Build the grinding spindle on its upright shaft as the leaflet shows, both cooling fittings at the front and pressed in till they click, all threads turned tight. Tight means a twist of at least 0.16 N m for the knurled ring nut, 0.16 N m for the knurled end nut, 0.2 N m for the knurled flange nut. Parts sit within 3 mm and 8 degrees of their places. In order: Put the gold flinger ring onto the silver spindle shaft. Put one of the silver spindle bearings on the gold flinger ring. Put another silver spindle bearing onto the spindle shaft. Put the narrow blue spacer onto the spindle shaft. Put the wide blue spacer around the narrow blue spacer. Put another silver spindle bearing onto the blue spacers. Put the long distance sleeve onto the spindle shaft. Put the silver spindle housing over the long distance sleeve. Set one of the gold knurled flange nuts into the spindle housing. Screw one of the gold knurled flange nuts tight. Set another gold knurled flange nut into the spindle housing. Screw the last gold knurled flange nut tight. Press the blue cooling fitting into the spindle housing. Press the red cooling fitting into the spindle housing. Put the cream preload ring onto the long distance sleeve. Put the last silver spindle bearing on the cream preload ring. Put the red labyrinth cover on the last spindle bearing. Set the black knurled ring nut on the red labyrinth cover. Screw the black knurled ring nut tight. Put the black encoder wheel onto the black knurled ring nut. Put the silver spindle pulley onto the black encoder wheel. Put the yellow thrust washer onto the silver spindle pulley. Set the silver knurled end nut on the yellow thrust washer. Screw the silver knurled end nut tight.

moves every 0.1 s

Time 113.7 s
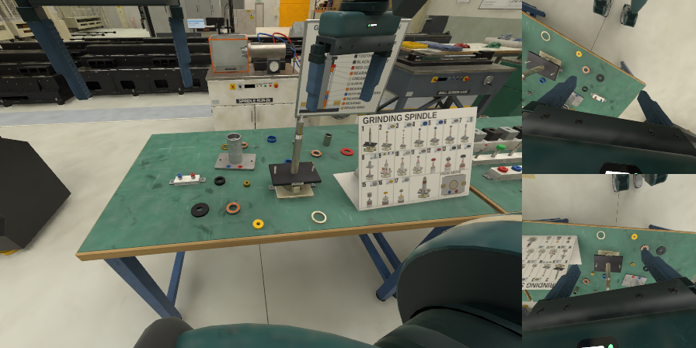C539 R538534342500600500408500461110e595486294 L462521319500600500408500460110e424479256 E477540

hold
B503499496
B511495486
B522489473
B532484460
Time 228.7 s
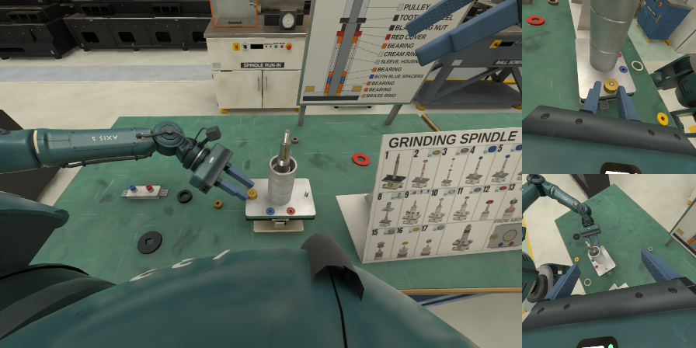C549 R552524330431568525535501594110e618542272 L495602322580552471467499406028e389551301 E515550

L514500487
L528500488
L525500494
L510500505
L487500513
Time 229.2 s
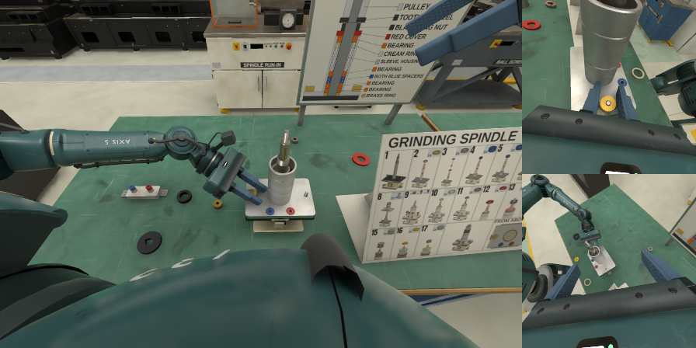C549 R552524330431568525535501594110e617542272 L503602319580552471467499405029e393552306 E515550

L471500514
L474500507
L490500496
L514500488e503498505
L529500488
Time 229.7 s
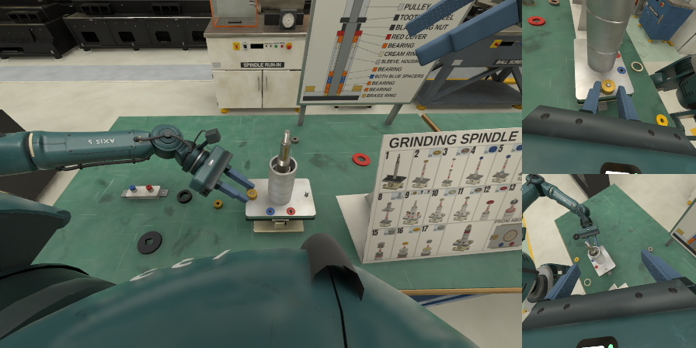C549 R552524330431568525535501594110e618542272 L497602320581552473468499405029e389551302 E515550

L525500494
L509500505
L487500513
L471500513
L474501507
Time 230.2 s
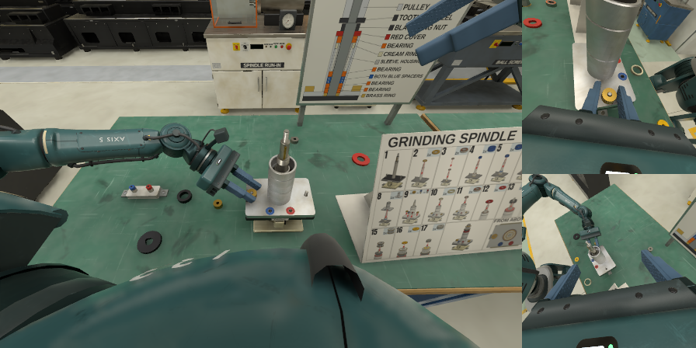C549 R552524330431568525535501594110e617542273 L499602320580552471467498406029e390551303 E515550

L490501496
L513500488
L528500488
L525500494
L510500504
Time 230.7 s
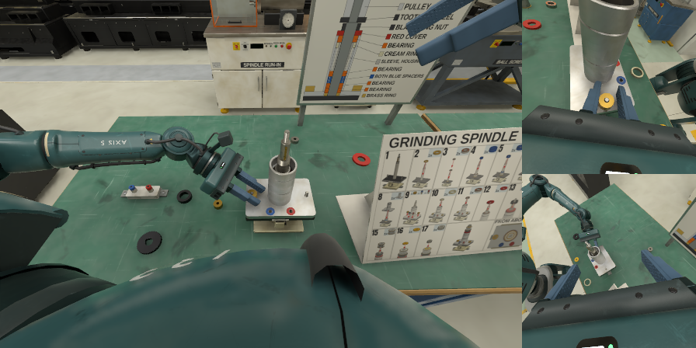C549 R552524330431568525535501594110e618542272 L503602318580552472468499405028e392552305 E515550

L487500513
L471500513
L473502508
L488501497
L512500488e504498505
